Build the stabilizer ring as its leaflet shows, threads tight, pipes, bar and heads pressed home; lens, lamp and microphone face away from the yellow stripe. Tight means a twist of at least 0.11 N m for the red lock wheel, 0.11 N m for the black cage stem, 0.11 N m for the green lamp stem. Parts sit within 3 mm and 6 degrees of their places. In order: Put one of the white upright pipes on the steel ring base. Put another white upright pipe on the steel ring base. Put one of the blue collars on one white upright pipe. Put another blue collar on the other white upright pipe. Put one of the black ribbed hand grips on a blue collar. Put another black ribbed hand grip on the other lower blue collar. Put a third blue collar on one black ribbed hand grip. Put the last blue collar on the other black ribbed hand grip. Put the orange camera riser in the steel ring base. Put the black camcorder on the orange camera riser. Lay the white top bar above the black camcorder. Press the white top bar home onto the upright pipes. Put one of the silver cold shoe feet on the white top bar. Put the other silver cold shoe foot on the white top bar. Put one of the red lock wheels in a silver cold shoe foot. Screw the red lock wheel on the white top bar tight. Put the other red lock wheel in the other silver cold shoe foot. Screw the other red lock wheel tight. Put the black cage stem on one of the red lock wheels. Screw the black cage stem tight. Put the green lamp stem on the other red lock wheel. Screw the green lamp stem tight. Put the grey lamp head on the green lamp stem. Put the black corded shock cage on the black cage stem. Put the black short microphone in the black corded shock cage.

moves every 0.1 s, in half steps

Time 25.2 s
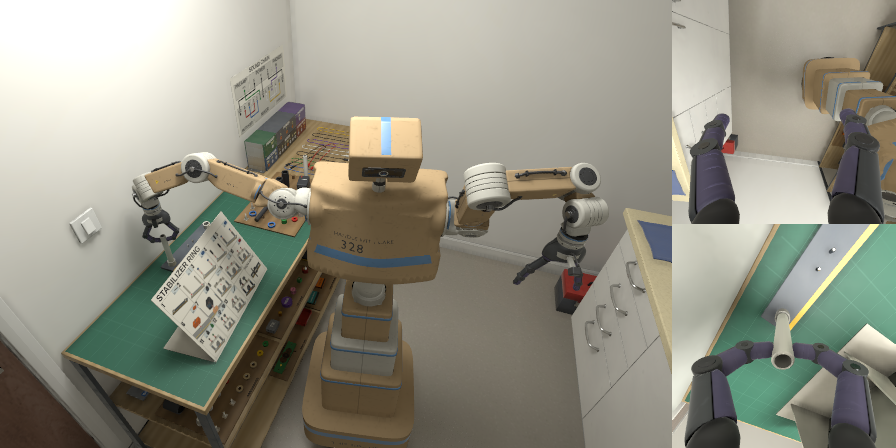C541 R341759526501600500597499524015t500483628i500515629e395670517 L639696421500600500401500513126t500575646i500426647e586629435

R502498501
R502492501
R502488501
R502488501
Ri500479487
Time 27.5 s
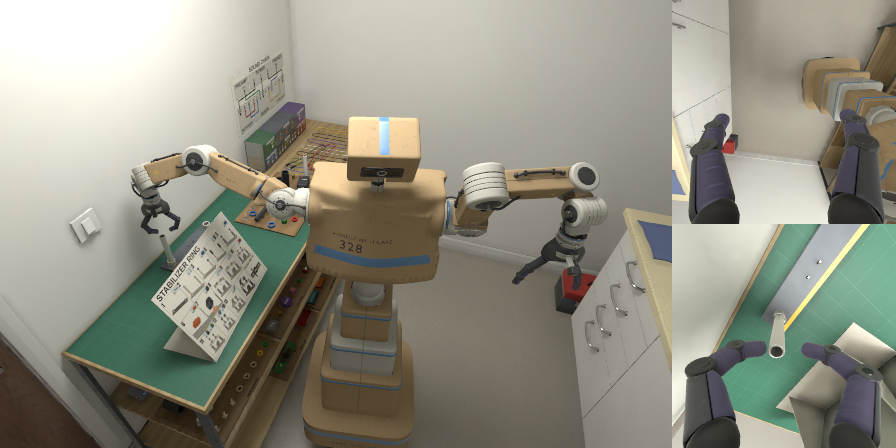C541 R341750530501600500597499523036t500473630i500526631e399662519 L638696421500600500401500513126t500575646i500426647e586629435

R511470526498502501500
R505486513
hold
R502496501
hold
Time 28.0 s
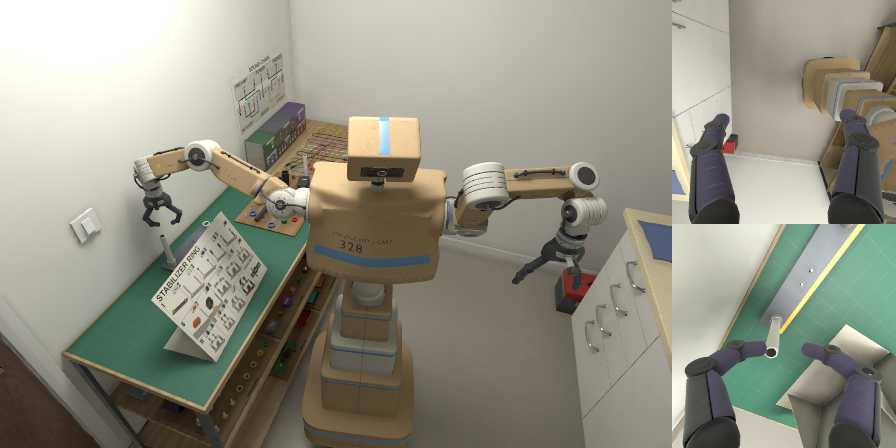C541 R343745534501600499598499522036t500473630i500526631e400661520 L638696421500600500401500513126t500575646i500426647e586629435

hold
B496503493
B489507482
B482513468
R506496507 B474519455
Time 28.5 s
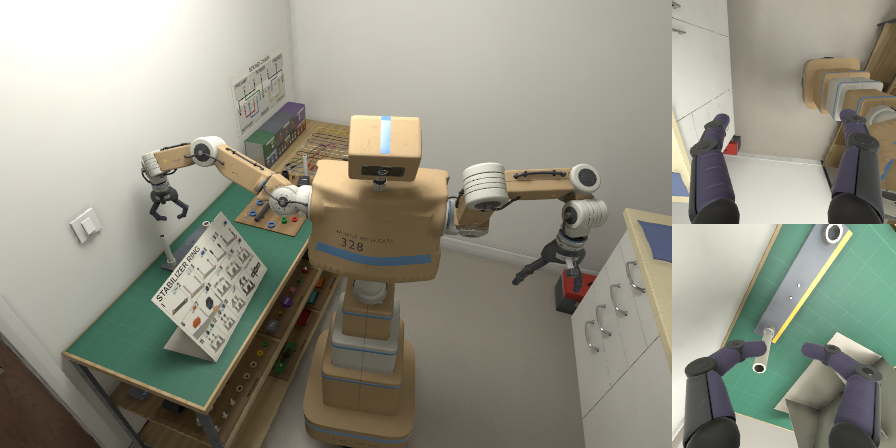C541 R348745547501600500599499517036t500473630i500526631e405660530 L638696420500600500402500517126t500575646i500426647e587629436

B468524444
B463528436
B459531428
B456534421
B456534421
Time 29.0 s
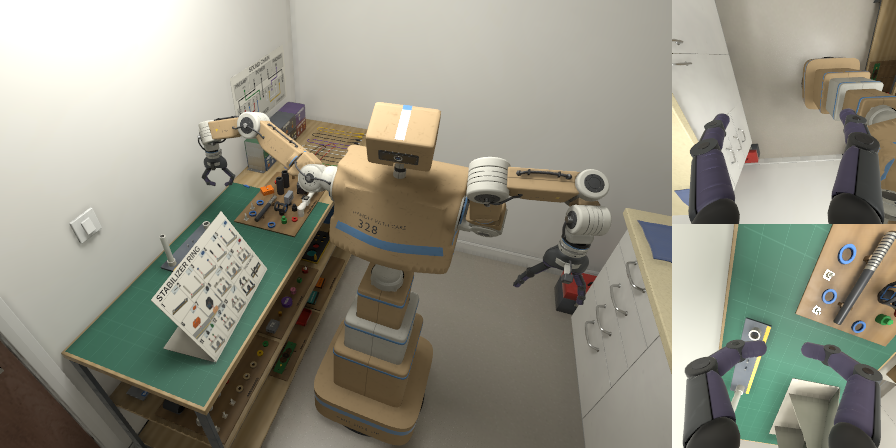C541 R385745605501600499600499493036t500473630i500526631e436660576 L637696414500600500408500540126t500575646i500426647e591629441

B456534422
B457532425
B460530430
B464527437
B470523448
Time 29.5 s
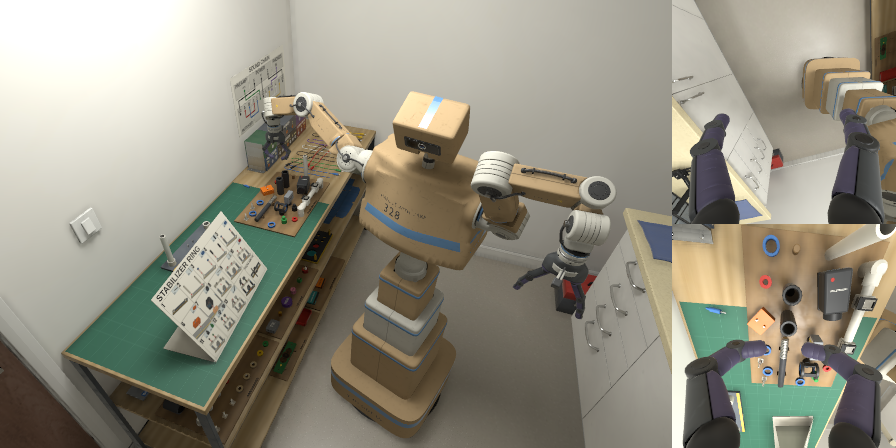C541 R434745653500600499595499470036t500473630i500526631e480661615 L634696408500600500421500561126t500575646i500426647e595629445

B477517459
B485511473
B492506487
hold
hold
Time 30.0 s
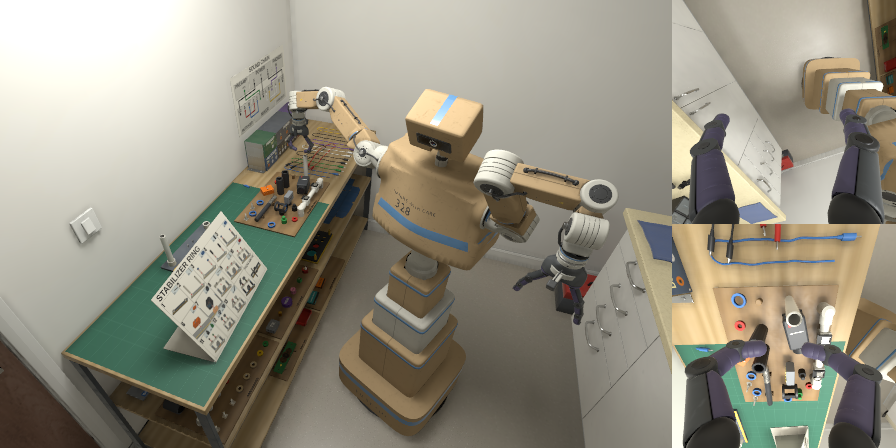C541 R460745671500600499592499460036t500473630i500526631e497661626 L632696405500600500428500569126t500575646i500426647e597629447

hold
hold
hold
hold
hold
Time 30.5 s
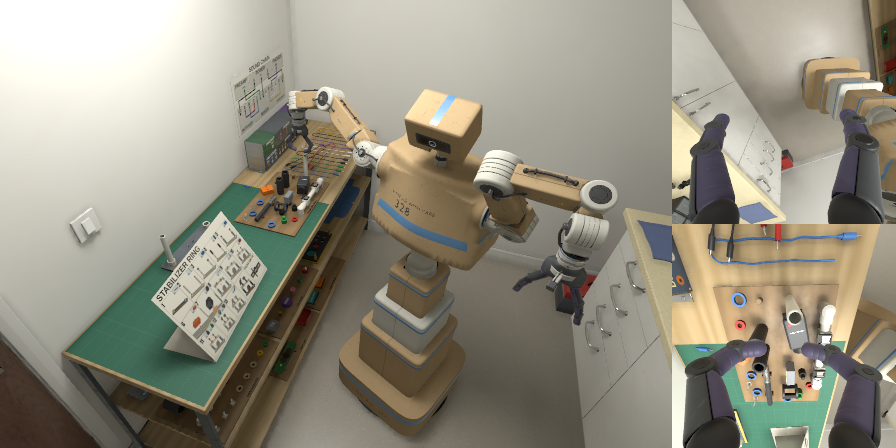C541 R460745670500600499592499460036t500473630i500526631e497661625 L632696405500600500427500569126t500575646i500426647e597629446

R512500505500502500500
R521502511
R531508517502504501500
R533512516502506501500
R526514512
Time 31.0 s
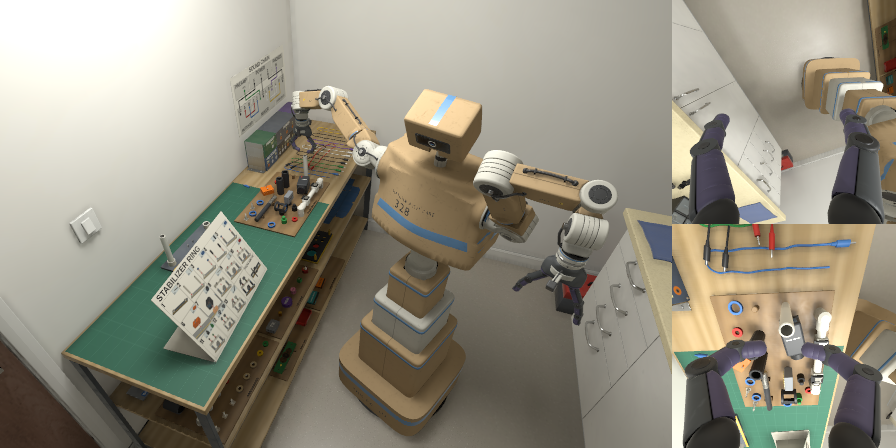C541 R463747673500600500591500458036t500473630i500526631e501661628 L632696405500600500427500569126t500575646i500426647e597629446

R512512505
R504508499
hold
hold
R502496501
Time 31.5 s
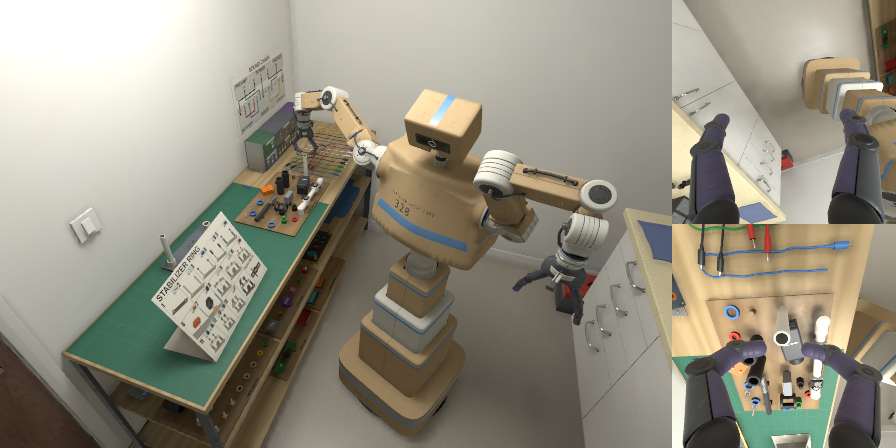C541 R465749674500600500590500457036t500473630i500526631e501662628 L632696405500600500427500569126t500575646i500426647e597629446

hold
hold
hold
R502510501
R502524501
R502534501
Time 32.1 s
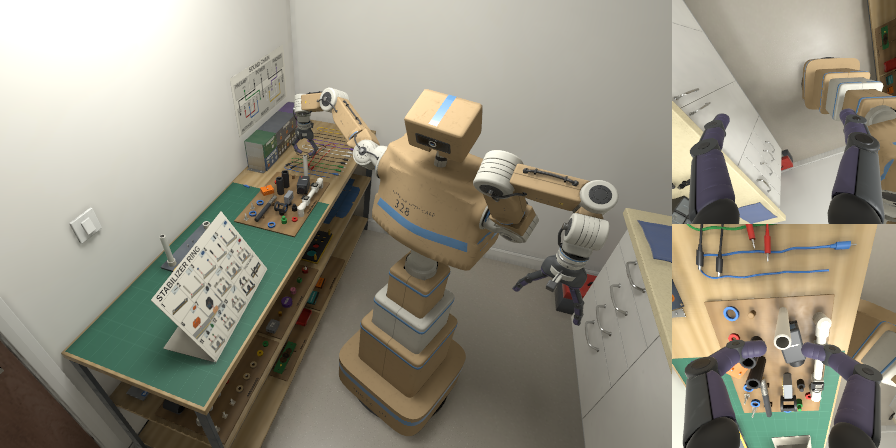C541 R465752674500600500590500457036t500473630i500526631e501664629 L632696405500600500427500569126t500575646i500426647e597629446

R502536499
R504528499
R504516499
R504506499
R502500499
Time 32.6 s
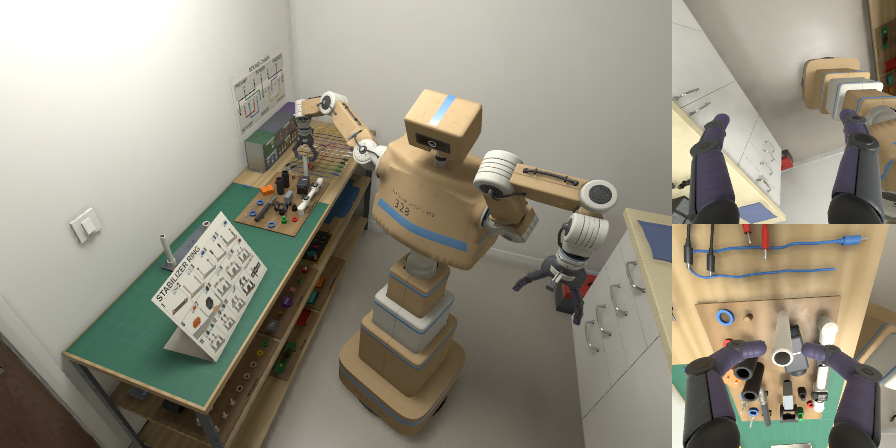C541 R465758674500600500590500457036t500473630i500526631e501667630 L632696405500600500427500569126t500575646i500426647e597629446

R502498499
Rt500505500i500495500
hold
Ri500495500
Rt500502500i500495500
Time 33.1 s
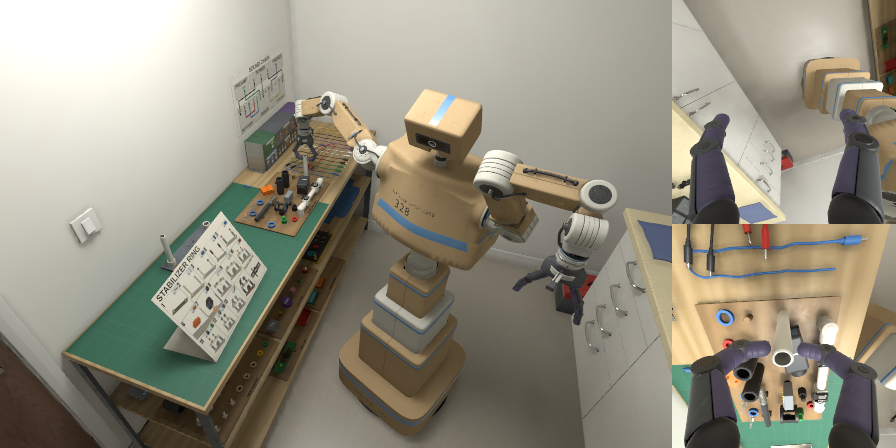C541 R465759674500600500590500457027t500478630i500522630e501668630 L632696405500600500427500569126t500575646i500426647e597629446

Rt500502500i500495500
Rt500502500i500495500
Rt500503500i500495500
Rt500504500i500495500
Rt500504500i500495500
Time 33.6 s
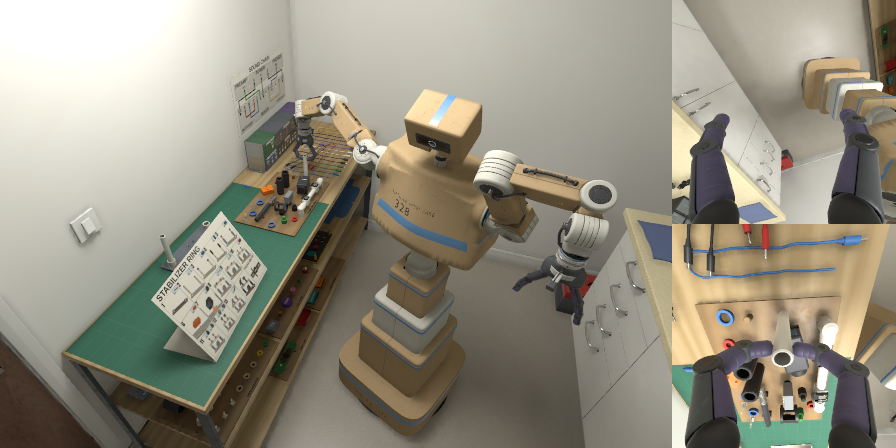C541 R465759674500600500590500457019t500481630i500516631e501668630 L632696405500600500427500569126t500575646i500426647e597629446

Rt500501499i500496498
Rt500506495i500488492
Rt500511492i500481487
Rt500513492i500481487
Rt500514493i500480488
hold
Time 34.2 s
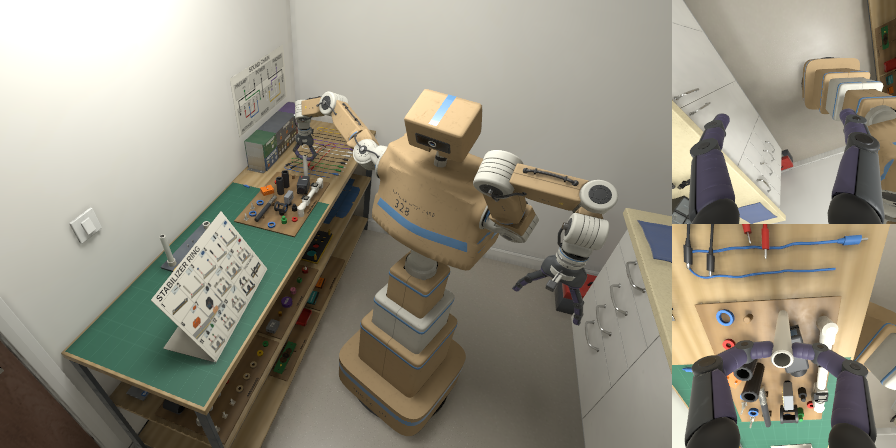C541 R465759674500600500590500457015t500483629i500514630e501668630 L632696405500600500427500569126t500575646i500426647e597629446

hold
Rt500513493
hold
R504496501
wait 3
R502484499
R502468499
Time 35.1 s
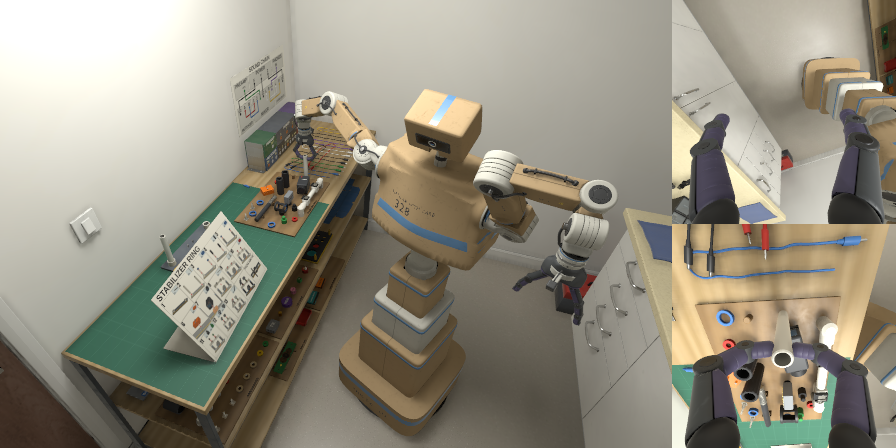C541 R465758674500600500590500457015t500483629i500515630e501667630 L632696405500600500427500569126t500575646i500426647e597629446

R501440496
R497416488
R486398477500502500500
R474398463498504501500
R471408460498504501500
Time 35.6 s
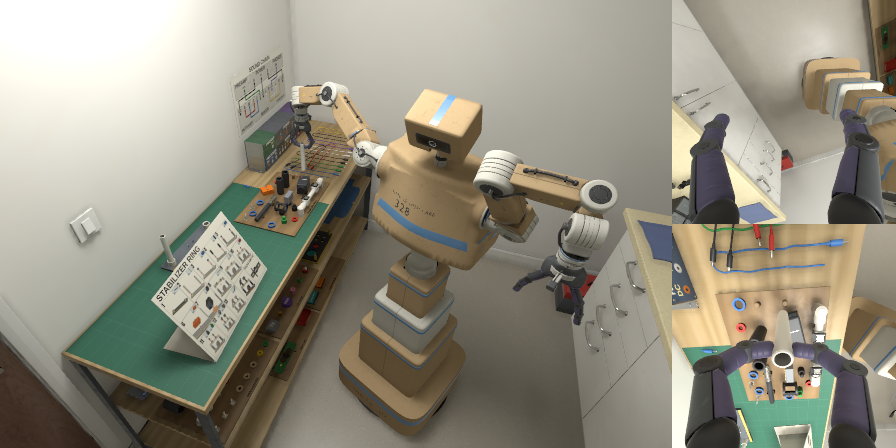C541 R462737670500600501590500455015t500483630i500514630e500654624 L632696405500600500427500569126t500575646i500426647e597629446

R475422467
R483444475498502501500
R492464486
R498482494
R501492498500500500500
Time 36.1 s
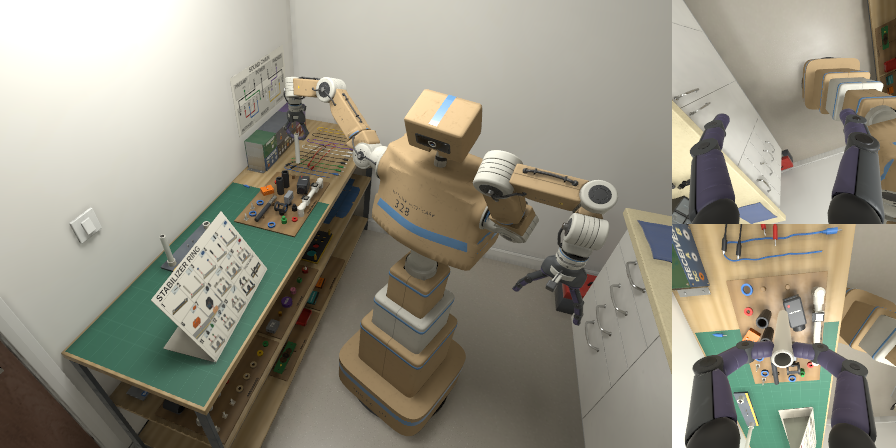C541 R457725664500600500589500454015t500483629i500514630e498648618 L632696405500600500427500569126t500575646i500426647e597629446

hold
hold
R502496501 B500500501
B504495508
B511486522
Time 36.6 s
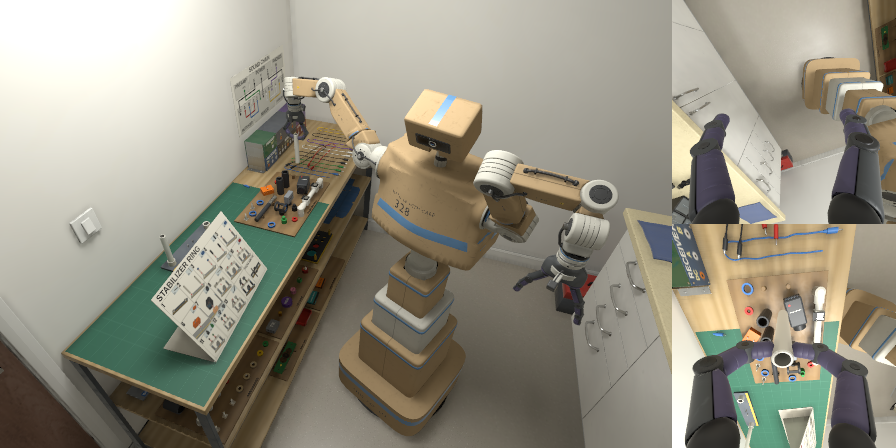C541 R456724663500600500589500455015t500483629i500514630e496648618 L632696406500600500427500568126t500575646i500426647e597629447

B519476539
B527467554
B533461564
B537457571
B538456573
